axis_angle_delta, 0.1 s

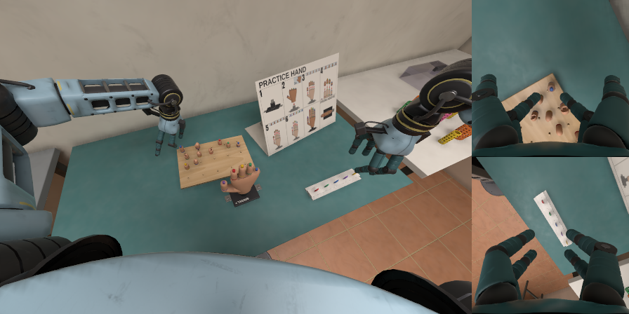R 390 -318 201, 0 0 -100, 100 -4 0, 45, tips 19 -31 131, 19 31 131, -19 31 131, -19 -31 131. L 498 293 92, 3 26 -97, 99 -14 -1, 112, tips 19 84 122, 19 -84 122, -19 -24 131, -19 24 131. Base. Camera 124 7 567, 55 6 -83, 10 -99 0

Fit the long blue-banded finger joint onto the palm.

right position: 0.0 0.0 0.0; rotation: 0.88 0.47 0.04 0.1; thumb: 0.0 -0.1 0.0; index: 0.0 0.1 0.0; middle: 0.0 0.1 0.0; ring: 0.0 0.0 0.0
left position: 0.2 0.2 -1.8; rotation: 0.25 -0.73 -0.64 0.7; thumb: 0.0 0.0 0.0; index: 0.0 0.0 0.0; middle: 0.0 0.0 0.0; ring: 0.0 0.1 0.0
base: 0.0 0.0 0.0
